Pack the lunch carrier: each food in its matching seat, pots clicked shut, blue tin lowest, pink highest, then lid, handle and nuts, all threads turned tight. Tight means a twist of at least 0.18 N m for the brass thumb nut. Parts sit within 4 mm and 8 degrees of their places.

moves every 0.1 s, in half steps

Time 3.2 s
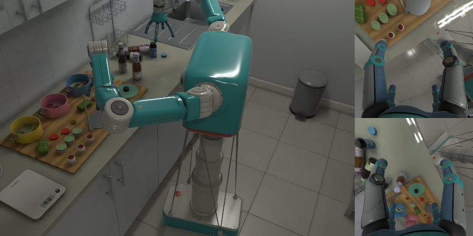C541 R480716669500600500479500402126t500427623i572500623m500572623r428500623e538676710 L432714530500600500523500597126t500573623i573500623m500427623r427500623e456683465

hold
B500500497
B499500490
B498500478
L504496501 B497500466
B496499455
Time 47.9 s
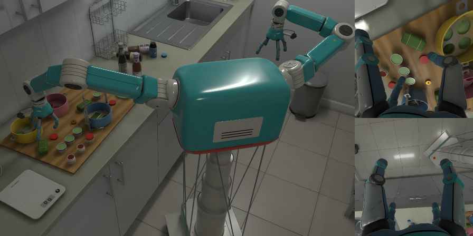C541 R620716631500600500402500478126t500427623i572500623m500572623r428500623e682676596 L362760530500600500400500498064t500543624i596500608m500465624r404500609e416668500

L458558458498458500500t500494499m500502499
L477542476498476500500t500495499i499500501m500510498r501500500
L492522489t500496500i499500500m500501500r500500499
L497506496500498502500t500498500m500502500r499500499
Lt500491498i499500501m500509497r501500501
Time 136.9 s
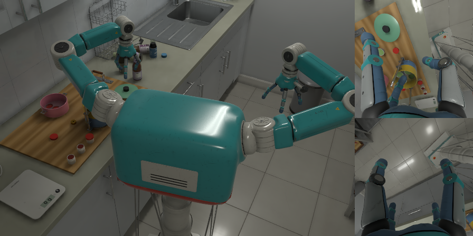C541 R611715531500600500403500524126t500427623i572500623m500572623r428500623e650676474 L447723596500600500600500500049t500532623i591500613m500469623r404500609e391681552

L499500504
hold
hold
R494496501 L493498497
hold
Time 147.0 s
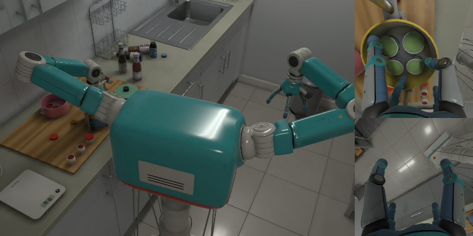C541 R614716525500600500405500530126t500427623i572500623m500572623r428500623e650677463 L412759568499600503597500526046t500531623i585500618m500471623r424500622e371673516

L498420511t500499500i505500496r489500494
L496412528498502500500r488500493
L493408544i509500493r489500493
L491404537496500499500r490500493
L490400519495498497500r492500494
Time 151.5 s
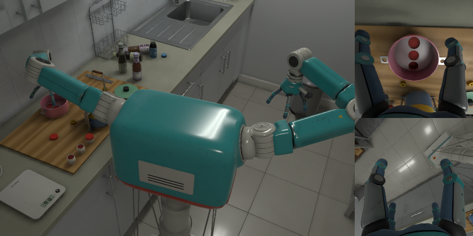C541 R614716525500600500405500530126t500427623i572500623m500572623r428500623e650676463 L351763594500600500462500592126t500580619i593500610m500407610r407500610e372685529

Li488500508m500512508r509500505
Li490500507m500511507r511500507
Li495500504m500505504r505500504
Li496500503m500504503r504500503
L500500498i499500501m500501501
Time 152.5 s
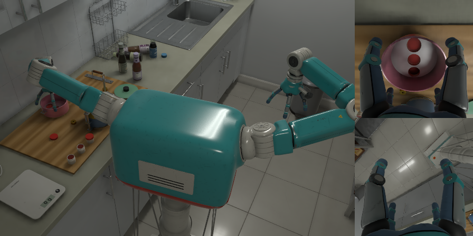C541 R614716525500600500405500530126t500427623i572500623m500572623r428500623e650676463 L351772594500600499464501593126t500580619i580500619m500420619r419500618e373690531

L500510498t500496502i494500503m500506503r504500502
L500502500t500495503i493500504r505500503
L500500500i495500503
Lt500497502i495500502m500505502r504500502
Li494500501m500505501r504500502
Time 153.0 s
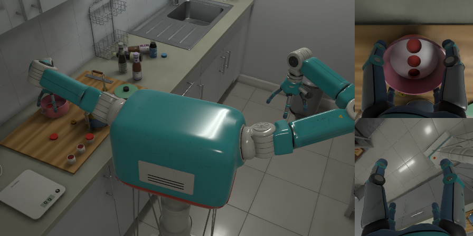C541 R614716525500600500405500530126t500427623i572500623m500572623r428500623e650676463 L351774594500600499464501593126t500575622i573500623m500427622r424500621e373691532

Lt500498501m500504501r504500502
Lt500497502i499500501m500506501
Lt500496501m500506501r504500501
Lm500501501r502500501
Lt500494502i486500503m500511503r512500504
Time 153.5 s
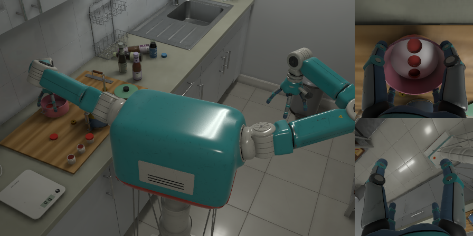C541 R614716525500600500405500530126t500427623i572500623m500572623r428500623e650676463 L351774594500600499464501593126t500572623i572500623m500429623r427500623e373690532

Lt500487504i474500504m500524504r523500505
Lt500480505i466500504m500534504r533500506
Li469500504m500532504
Lr531500505
hold
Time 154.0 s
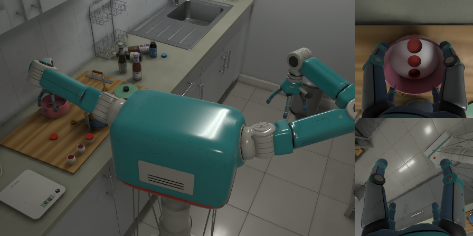C541 R614716525500600500405500530126t500427623i572500623m500572623r428500623e650676463 L351774594500600500464501593126t500571623i569500624m500432623r430500623e373690532

L500496498
L500482498
L504462497
L523436495
L544416487
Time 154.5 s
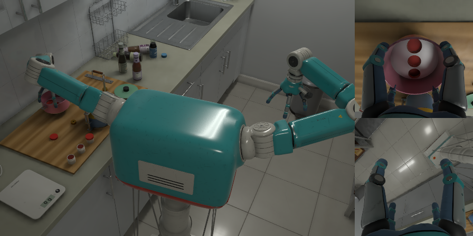C541 R614716525500600500405500530126t500427623i572500623m500572623r428500623e650676463 L355764593500600499464501593126t500571623i569500624m500432623r430500623e372686529

L565406480
L579406477
L585406476
L585408476
L587408476
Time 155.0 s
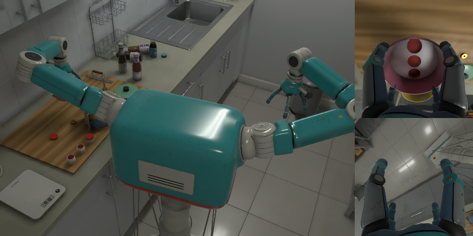C541 R614716525500600500405500530126t500427623i572500623m500572623r428500623e650676463 L374742588499600500464500593126t500571623i569500624m500432623r430500623e371673517

L587408476
L585408478
L585410478
L592424472502502498500
L598444463
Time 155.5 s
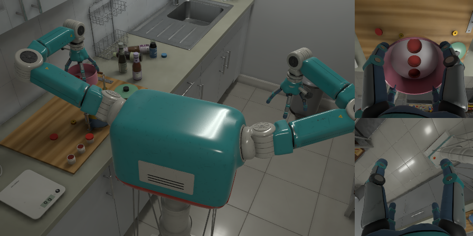C541 R614716525500600500405500530126t500427623i572500623m500572623r428500623e650676463 L400718580500600500465499594126t500571623i569500624m500432623r430500623e371669513

L607468455500500498500
L609492453
L593518458
L571536467m501532504r530500505
L543546479
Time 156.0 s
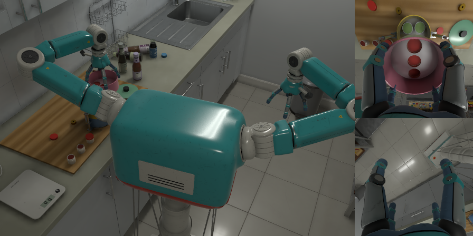C541 R614716525500600500405500530126t500427623i572500623m500572623r428500623e650676463 L422720570499600500465500594126t500571623i569500624m500432623r430500623e372670517

L518544488m501532504
L505526495m501532504
Lm501532504
Lm501532504
Lm501532504
Lm501532504
Lm502532504
Lm502532504
Lm502532504
Lm502532504
Lm502532504
Lm502532504
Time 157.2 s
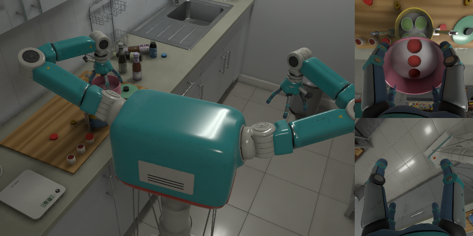C541 R614716525500600500405500530126t500427623i572500623m500572623r428500623e650676463 L425727568500600500465500594126t500571623i569500624m500432623r430500623e372671518

Lm502532504
L496498501m502532504
L481498506m502532504
L462498514i469499504m502532504r529499505
L445498522i469499504m502532504r529499505
L439500523i469499504m502532504r529499505
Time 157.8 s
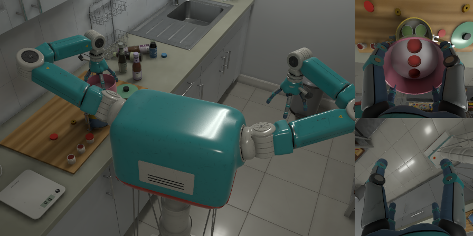C541 R614716525500600500405500530126t500427623i572500623m500572623r428500623e650676463 L418727572500600500465500594126t500571623i569500624m500432623r430500623e372669515

L447506519i469499504m502532504r529499505
L460516515i469499504m502532504r529499505
L479528508i469499504m502532504r529499505
L492536502500498502500i469499504m502532504r529499505
L500536498i469499504m502532504r529499505
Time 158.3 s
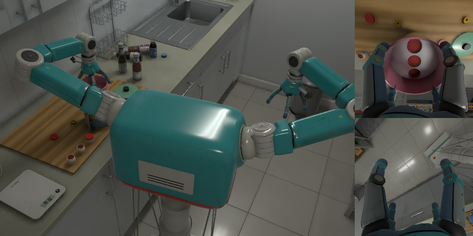C541 R614716525500600500405500530126t500427623i572500623m500572623r428500623e650676463 L409733575500600500464500593126t500571623i569500624m500432623r430500623e372669514

L500530498500500500500i469499504m502532504r529499505
L500516498i469499504m502532504r529499505
Li469499504m502532504r529499505
Li469499504m502532504r529499505
Li469499504m502532504r529499505
L500498500i469499504m502532504r529499505
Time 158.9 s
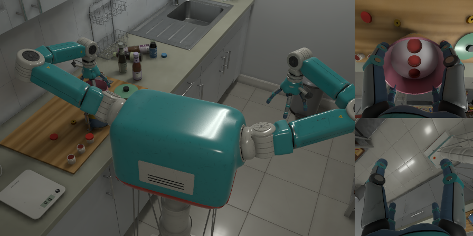C541 R614716525500600500405500530126t500427623i572500623m500572623r428500623e650676463 L409738575500600500464500593126t500571623i569500624m500432623r430500623e371670515

L500514500i469499504m502533504r529499505
L500530498i469499504m502533504r529499505
L500532498i469499504m502533504r529499505
L500524498t501486504i477499504m502524504r522499505
L500512498t500495501i492500502m501508502r507500502
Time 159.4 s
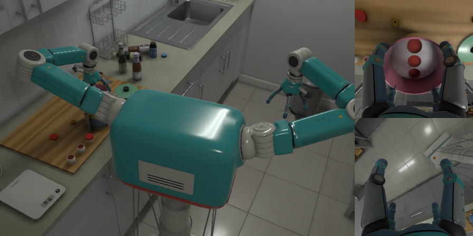C541 R614716525500600500405500530126t500427623i572500623m500572623r428500623e650676463 L409745575500600500464500593126t500571623i569500623m500432623r429500623e371671517

L500504498t500501500i501500500m500499500r499500500
Lt500502500i502500501m500498501r498500500
Lt500503499i503500500m500497500r497500499
Lt500503498i503500499m500497499r497500498
Lt500508495i509500495m500490495r492500495
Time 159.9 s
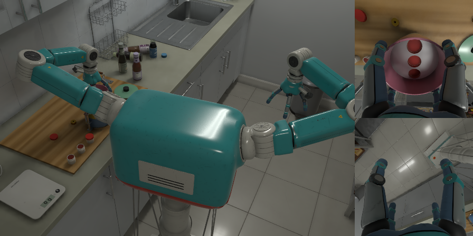C541 R614716525500600500405500530126t500427623i572500623m500572623r428500623e650676463 L409745575500600500464500593126t500575622i573500623m500427623r425500622e371671517

Lt500506496i508500495m500491495
L500496500m500494496r495500497
L500478498
L500454498
L500426500
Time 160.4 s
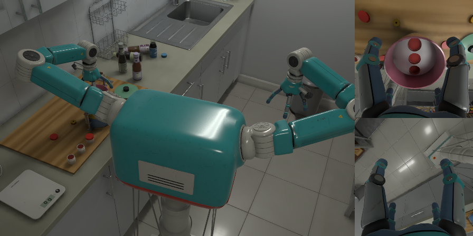C541 R614716525500600500405500530126t500427623i572500623m500572623r428500623e650676463 L409741575500600500464500593126t500581618i581500618m500419618r419500618e371670515

L502408500e497494486
L502416498
L500438500
L498466498
hold
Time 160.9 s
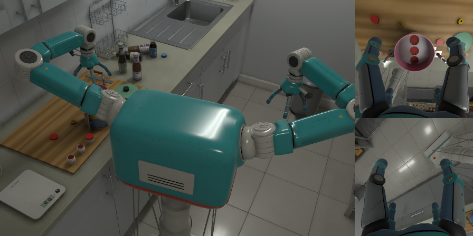C541 R614716525500600500405500530126t500427623i572500623m500572623r428500623e650676463 L409723575500600500464500593126t500581618i581500618m500419618r419500618e371669513

L500496500
hold
hold
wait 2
L500500498
hold
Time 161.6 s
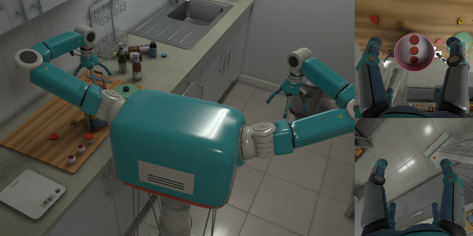C541 R614716525500600500405500530126t500427623i572500623m500572623r428500623e650676463 L409723575500600500464500593126t500581618i581500618m500419618r419500618e371669513

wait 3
Lt500498502i498500502m500502502r502500502
Lt500495503i495500503m500505503r505500503
Lt500493505i493500505m500507505r508500505
Lt500493504i493500504m500507504r507500504
hold
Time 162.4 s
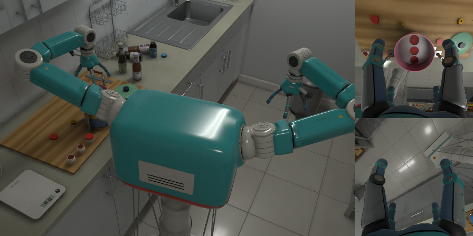C541 R614716525500600500405500530126t500427623i572500623m500572623r428500623e650676463 L409723575500600500464500593126t500575622i576500622m500425622r425500622e371669513

hold
hold
hold
B502500500
L500498500 B510500501
L500498502 B522500503
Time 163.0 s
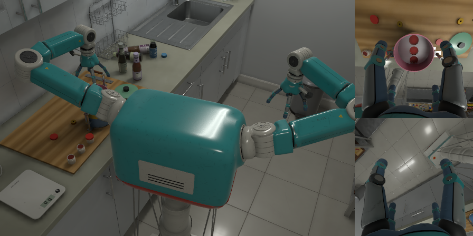C541 R614715526500600500405500530126t500427623i572500623m500572623r428500623e650676465 L409723576500600500464500593126t500572623i573500623m500427623r427500623e372669515

B534500506
B544500509
B552501510
B558501511
B564501510
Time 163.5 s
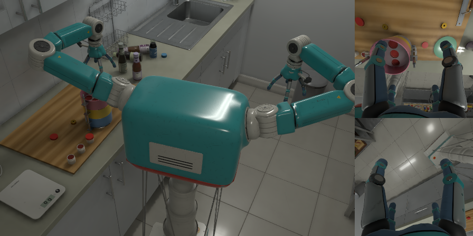C541 R620715553500600500404500527126t500427623i572500623m500572623r428500623e658676492 L414723598500600500462500592126t500572623i573500623m500427623r427500623e378669535

B565501509
B564502508
B561502507
B555502502
B546502500
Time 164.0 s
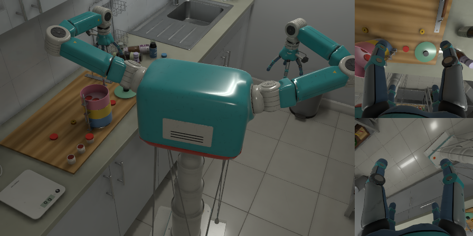C541 R627716589500600500403500523126t500427623i572500623m500572623r428500623e666676529 L419724626500600499458500591126t500572623i573500623m500427623r427500623e385669561

B536502499
B524502497
B511503495
B501503499
B493502511
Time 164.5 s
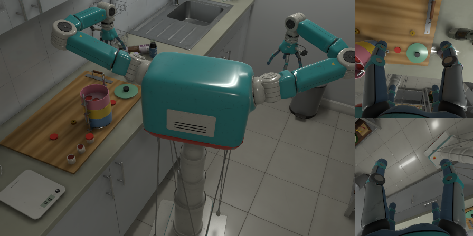C541 R629716600500600500403500523126t500427623i572500623m500572623r428500623e669676540 L421723636500600499458500591126t500572623i573500623m500427623r427500623e387669571

B485502529
R498498498 L497498496 B478501548
R497496496 L496496493 B473501565
R497496496 L496496493 B469501577
R498498500 B465502588
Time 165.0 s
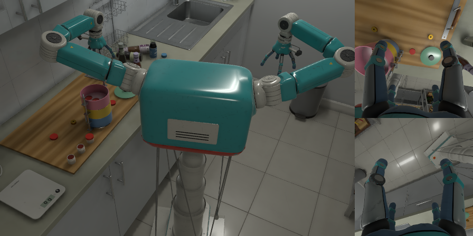C541 R619715599500600500401500512126t500427623i572500623m500572623r428500623e666676545 L408723610500600500448500585126t500572623i573500623m500427623r427500623e383669543

L498498500500498500500 B462502598
L499498496 B461502603
R502496498 B462504604
R500498502500498500500 B463504605
B465505603
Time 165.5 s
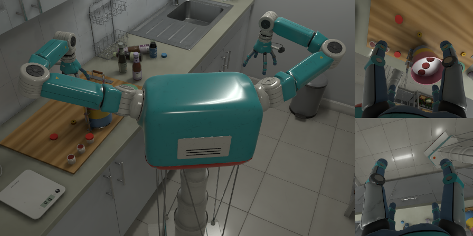C541 R598715600500600500401500486126t500427623i572500623m500572623r428500623e656676560 L391723557500600500427500569126t500572623i573500623m500427623r427500623e384669485

B468505597
B473507587
L501498504 B478508577
B483508566
B489508551
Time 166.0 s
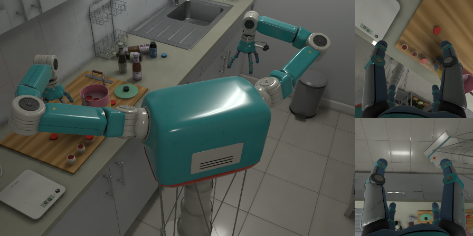C541 R579715600500600500406500465126t500427623i572500623m500572623r428500623e645676573 L386723516500600500415500552126t500572623i573500623m500427623r427500623e394669444

R502498502500502500500 L501498504
R502500502
R500500502 L499500506500502500500
R505498497 L502496502
hold
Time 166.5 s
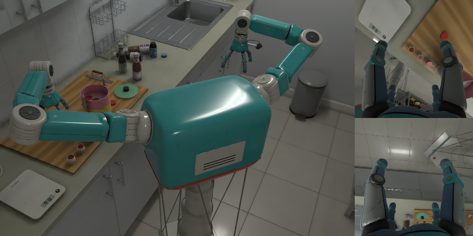C541 R574716602500600500408500461126t500427623i572500623m500572623r428500623e641676578 L385723508500600500412500548126t500572623i573500623m500427623r427500623e396669436

R501496496
hold
hold
hold
hold
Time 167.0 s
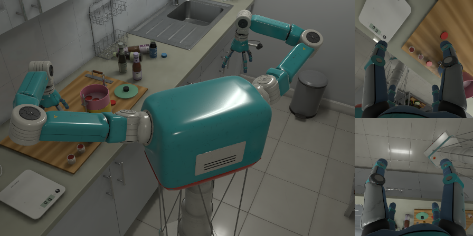C541 R574716602500600500408500461126t500427623i572500623m500572623r428500623e641676578 L385723508500600500412500548126t500572623i573500623m500427623r427500623e396669436

L490516512500504500500t500495500i495500500m500505500r505500500 B500500500
L480540531500506500500t500488500i488500500m500512500r512500500
L468566552500510500500i489500500m500511500r512500500
L458580564500514500500t500491499i490500499m500510499r511500499
L455590569500516500500t500494499i490500499m500511499r511500499
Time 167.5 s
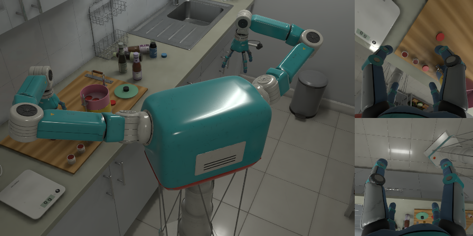C541 R574716602500600500408500461126t500427623i572500623m500572623r428500623e641676578 L378736518500600500416501554106t500560623i560500624m500440623r440500623e390676447

L454592571500514502500t500495500i489500500m500511500r511500500
L454594573500514502500t500495500i488500500m500512500r512500500
L456594573500514502500t500494500i488500500m500512500r513500500
L457592568502514502500t500492500i488500500m500512500r512500500
L460586562502514500500t500492500i488500500m500512500r512500500
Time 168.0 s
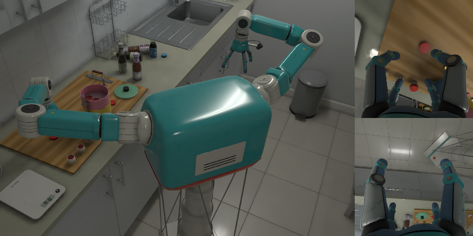C541 R574716602500600500408500461126t500427623i572500623m500572623r428500623e641676578 L366762537500600500424501565080t500551623i543500623m500457623r458500623e384694468

L473570545500510502500t500491500i488500500m500512500r511500500
L485550524500506502500t500492500i495500500m500505500r505500500
L494524509t500488500i495500500m500505500r504500500
Lt500491500i499500500m500501500r501500500
Lt500496499i491500498m500509498r509500498
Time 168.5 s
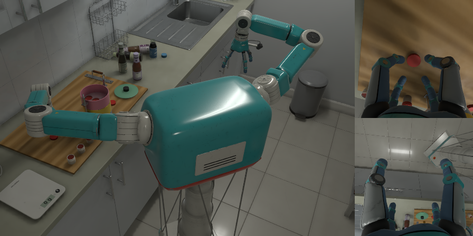C541 R574716602500600500408500461126t500427623i572500623m500572623r428500623e641676578 L362774544500600500428500569055t500536623i533500623m500467623r467500623e384702478

Lt500497500i498500500m500501500r502500500
Lt500495499i494500499m500506499r506500499
Lt500488497i487500496m500513496r513500496
Lt500499500i499500500m500501500r501500500
Lt500502501i506500501m500494501r494500501
